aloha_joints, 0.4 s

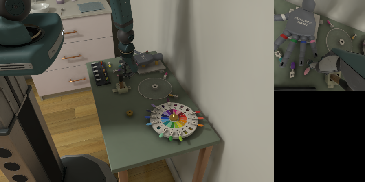R joints -39 66 107 7 58, 349 285 832, -57 19 -80, 76 -25 -60, 0, tips 55 44 116, 21 47 121, 5 34 82. Torso joints 824. Base. Camera 393 -664 1517, 2 77 -64, 100 -4 -2
[-0.688, 1.147, 1.862, 0.128, 1.008, 0.00, 0.055, 0.044, 0.116, 0.021, 0.047, 0.121, 0.005, 0.034, 0.082, 0.824, 0.000, 0.000, 0.000]

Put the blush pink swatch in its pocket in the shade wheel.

[-0.703, 1.200, 1.829, 0.109, 1.022, 0.00, 0.055, 0.044, 0.116, 0.021, 0.047, 0.121, 0.005, 0.034, 0.082, 0.824, 0.000, 0.000, 0.000]
